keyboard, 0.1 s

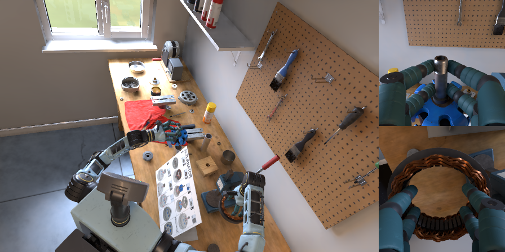R 394 965 451, 0 100 0, -8 0 100, 60, tips 17 -41 138, 19 35 138, -19 34 139, -19 -40 138. L 111 875 784, 91 1 42, 42 0 -91, 8, tips 18 11 130, 19 -13 131, -19 -14 131, -19 12 130. Base. Camera 1281, 14 72 68, 98 -19 0

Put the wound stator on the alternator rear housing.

R> a15 r7 w4 z52 L> x8
